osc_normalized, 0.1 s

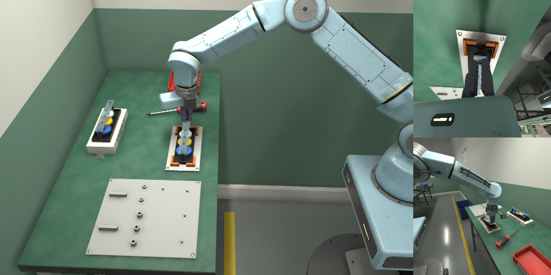R 649 -198 62, 0 0 -100, -94 -33 0, 7. Base. Camera 555 698 741, 3 -76 -65, -100 -4 0

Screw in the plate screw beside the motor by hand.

[0.001, 0.005, 0.000, 0.002, -0.004, -0.321, 1.00, 0.000, 0.000, 0.000]
